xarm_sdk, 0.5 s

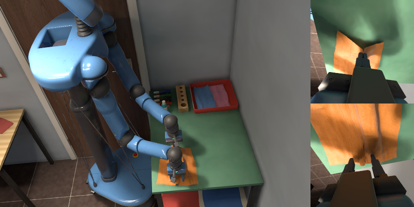R 414 -434 813, 0 0 -100, 100 -4 0, 50. L 425 -250 855, 7 -1 -100, 100 -3 7, 2. Base. Camera 418 -1282 2217, -5 72 -69, 99 -3 -11
right.set_servo_cartesian([413.8, -434.5, 812.9, 179.8, -0.1, 87.8])
right.set_gripper_position(455)
left.set_servo_cartesian([424.6, -250.4, 854.7, 175.9, 0.3, 88.0])
left.set_gripper_position(18)
base.move(0.0, 0.0, 0.0)

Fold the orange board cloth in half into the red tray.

right.set_servo_cartesian([413.1, -434.6, 796.1, 179.7, -0.1, 87.8])
left.set_gripper_position(12)
